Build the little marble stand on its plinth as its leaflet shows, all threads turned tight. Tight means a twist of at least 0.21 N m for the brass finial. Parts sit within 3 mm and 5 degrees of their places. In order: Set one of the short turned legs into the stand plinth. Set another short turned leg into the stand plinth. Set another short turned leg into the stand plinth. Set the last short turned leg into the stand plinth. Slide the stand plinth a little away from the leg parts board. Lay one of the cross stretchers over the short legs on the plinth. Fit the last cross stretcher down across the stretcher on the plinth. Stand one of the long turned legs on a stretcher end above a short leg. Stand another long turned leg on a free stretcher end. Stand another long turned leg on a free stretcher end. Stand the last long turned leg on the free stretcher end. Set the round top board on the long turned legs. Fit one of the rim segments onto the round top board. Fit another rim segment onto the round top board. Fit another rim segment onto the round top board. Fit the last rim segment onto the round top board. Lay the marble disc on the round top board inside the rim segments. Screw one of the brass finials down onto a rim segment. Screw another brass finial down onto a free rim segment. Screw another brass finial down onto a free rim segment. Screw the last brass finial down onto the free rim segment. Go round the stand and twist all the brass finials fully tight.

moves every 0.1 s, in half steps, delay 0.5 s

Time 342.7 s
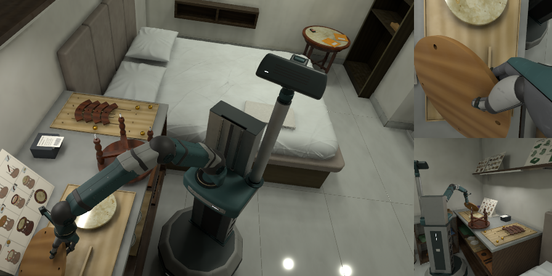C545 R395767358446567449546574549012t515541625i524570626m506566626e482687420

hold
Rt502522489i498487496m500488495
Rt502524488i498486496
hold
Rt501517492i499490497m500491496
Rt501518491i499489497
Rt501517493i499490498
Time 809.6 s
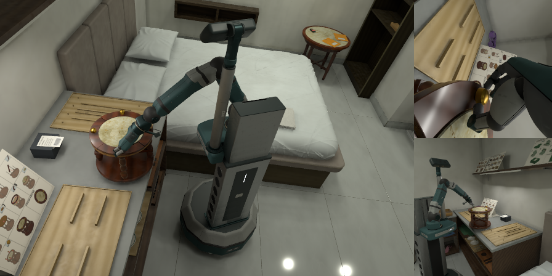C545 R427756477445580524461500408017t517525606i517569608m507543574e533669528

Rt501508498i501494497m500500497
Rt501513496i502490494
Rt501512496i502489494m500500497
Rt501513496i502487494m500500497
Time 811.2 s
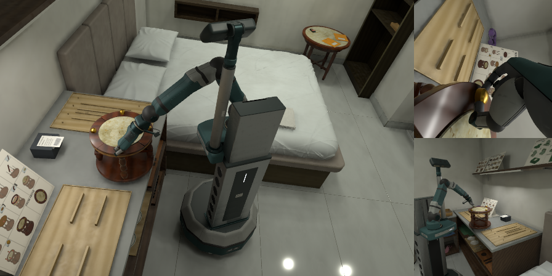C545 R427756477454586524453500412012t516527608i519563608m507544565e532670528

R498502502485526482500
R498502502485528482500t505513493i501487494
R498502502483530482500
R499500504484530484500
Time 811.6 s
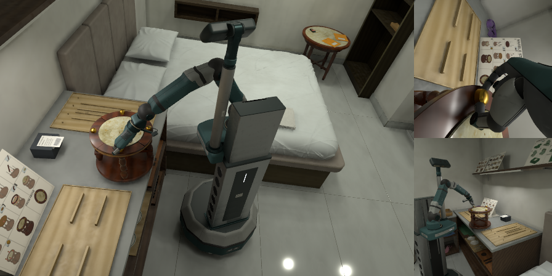C545 R428757477470593522440500420012t514526608i519563608m507544563e530671527

R497500505484530486500t508513493
R497500505482532486500
R497500506480534487500
R497502508480534489500
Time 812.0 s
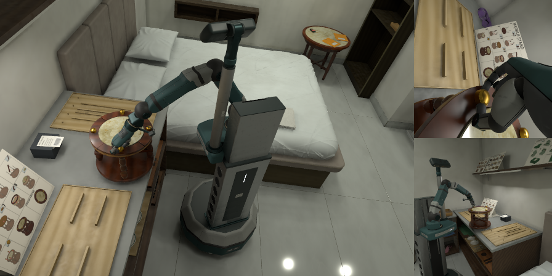C545 R428757476486598515426500433012t512527608i518563608m507545563e528672527

R497502508480532489500
R497500510479532491500
R499500510479532491500
R499500510479530493500
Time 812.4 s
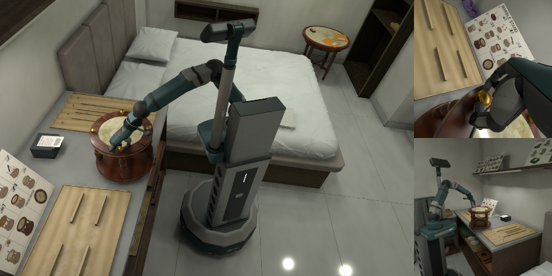C545 R429757476497600504413499450012t518527608i518563608m507545563e527672527

R499500510487520494500
hold
R499500510498504498500
hold
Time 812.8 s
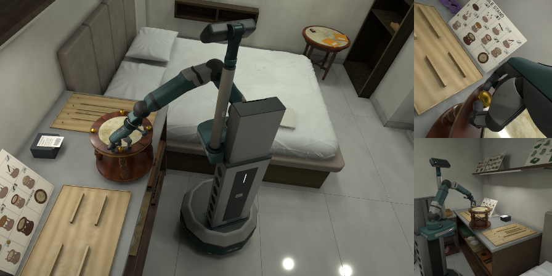C545 R429757475502599489404499471012t518527607i518563608m507545563e528672528

Rt498512493i502488494
R501498504500500500500
hold
hold
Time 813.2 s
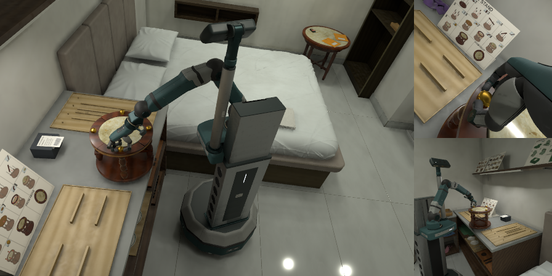C545 R429757475503599483402499479011t520528607i518563608m507545563e528672529

hold
R499500510500502498500t498510496i502489495
R499500510499504496500t499504498i501495498
Rt500499500i500501500
R499500510t499497501i499503500
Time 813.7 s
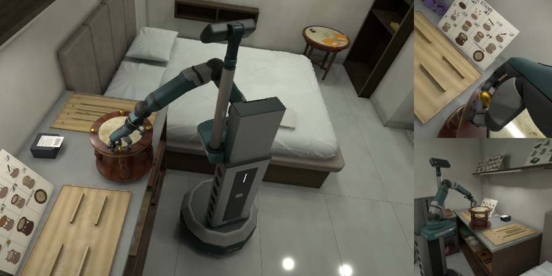C545 R429757475502599483402499478010t520528607i518562608m507545563e528672529

R499500508t498495500i499504500
R500500500t496492498i499510499m500499504
R501500496t495492498m500500506
Rt496496498i499506499m500500506
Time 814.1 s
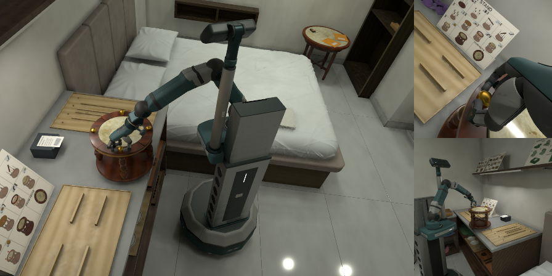C545 R429757475503598483402500480011t522527608i518563609m507545563e528672529

Rt498501500i500501500m500500506
Rm499499505
Rt501501500i500501500m499499505
R502490500t500499500
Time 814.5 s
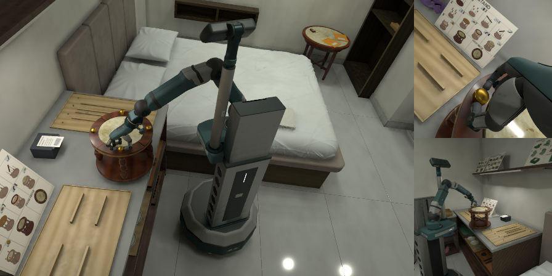C545 R428757477504598483402500480024t518519607i517572608m507544566e528672529

R500478502t500500499i500501500
R499460508502498502500t499500500
R497448521505496503500
R493450549511490509500
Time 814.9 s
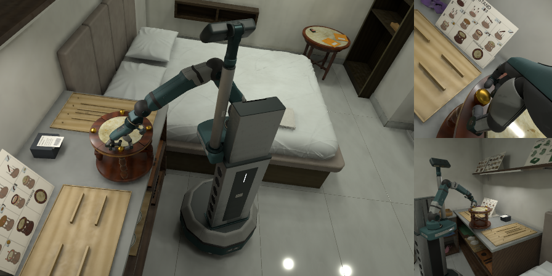C545 R429757476504598483402500480023t516520607i517573608m506543573e528672529

R487462581520486513500t501500500
R485472597524482515500t501500500
R483476601526482515500
R482484605528482514500
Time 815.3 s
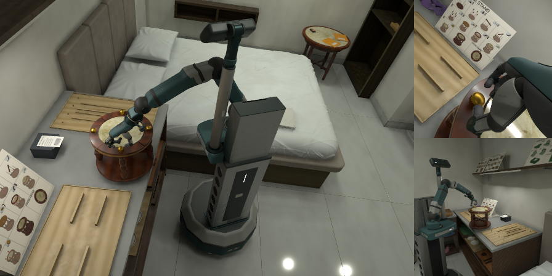C545 R428750478503599484402499479024t516520606i517575608m506543575e530670530

R480492608530482512500
R480502608530482512500
R482508607530482512500
R484514607530484512500
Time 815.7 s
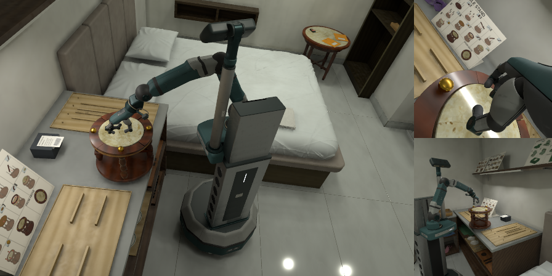C545 R425743496494600499406494467024t517520606i517575608m506543575e535667536

R484520603530484510500
R484520591527486508500
R488518574523490505500
R493512553517492504500
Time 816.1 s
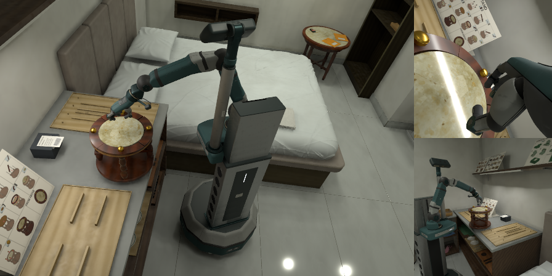C545 R421743518483597519412494453024t517520606i517575608m506543575e536666541

R496506533510496503500
R498502516
hold
hold
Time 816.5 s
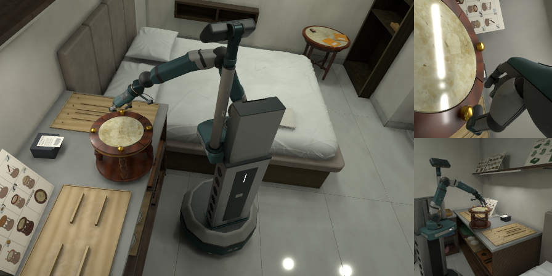C545 R417747537475590535417498444024t517520606i517575608m506543575e534666545

hold
R500502500502498502500i500498500m500500499
R500506500505494503500t500503500i500496499m501500497
R500514500509490507500t500501500i500499500m500500499
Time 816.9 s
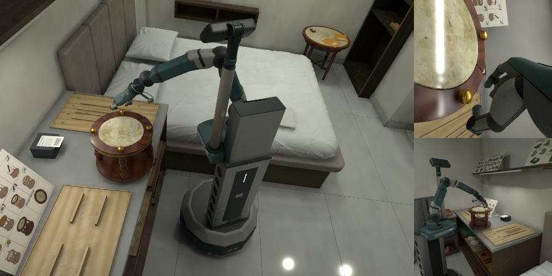C545 R417748542473588538418500442024t517520606i517575608m506543575e534666546

R500522498512486511500m500500501
R502528498514486512500t500499500
R502530498514486510500
R502528500509492507500
R500524500
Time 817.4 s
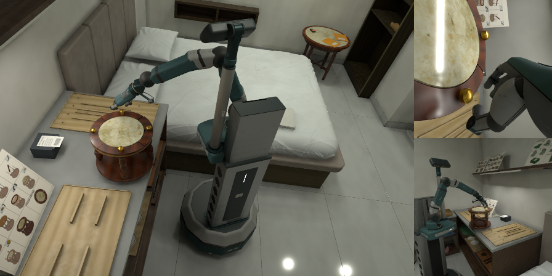C545 R416750542468586541421500438021t517521606i517572607m506543573e534666546

R500516500
hold
R500500500500500500500
Rt500505500i500495500
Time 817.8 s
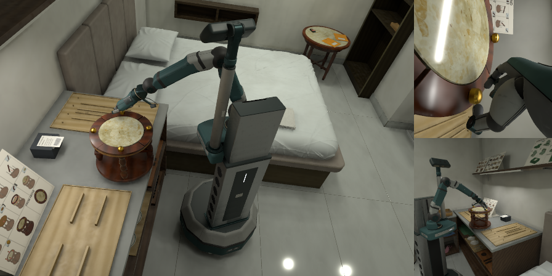C545 R416755541460580544426500433022t517521606i517573608m506543574e533667545

hold
hold
Ri501495500
Rt500497500i501495500
Ri501495500
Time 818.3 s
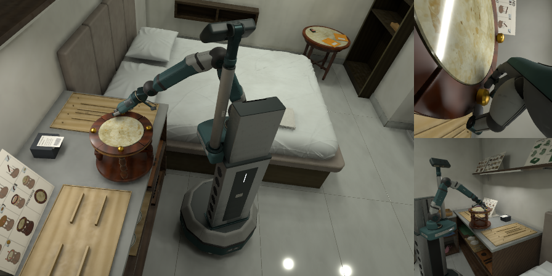C545 R416757542459580544426500433022t517521606i517572608m506543574e532667545

Ri500495500
Ri500497500
Rt500505499i500496498m500500499
Rt501510497i502492495m500500497
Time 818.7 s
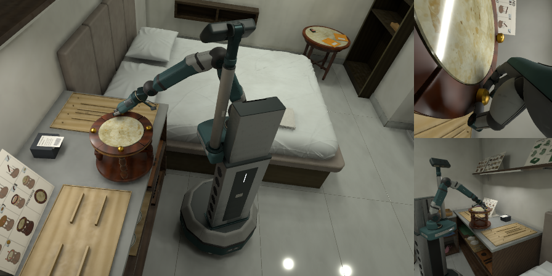C545 R416757542459580544426500433015t517525607i517567608m506543574e532667545

Rt501514496i502489494
Rt501511496m500500497
Rt501512496i502487494m500500497
Rm500500497
Ri503486493m500500497
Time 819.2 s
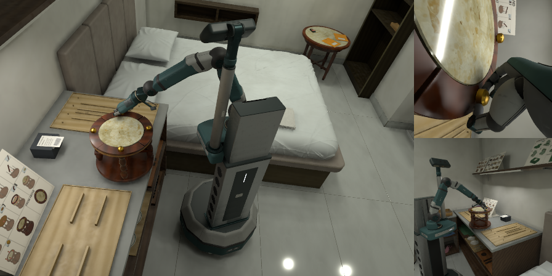C545 R416757541459580544426500433014t517524606i518563608m506543574e532667545

Rm500500497
hold
Rm500500497
R500502498493506495500
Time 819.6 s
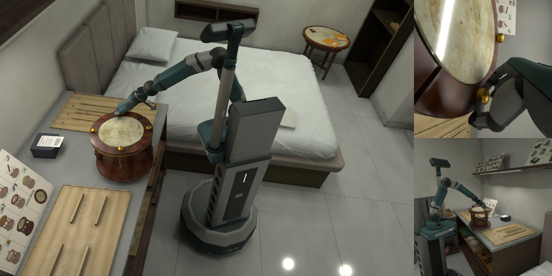C545 R416756542460580544426500433012t517526607i518563608m506543570e532667545

R500502498486514488500
R498502498482518484500m500501498
R498502500482518486500
R500502500482520486500
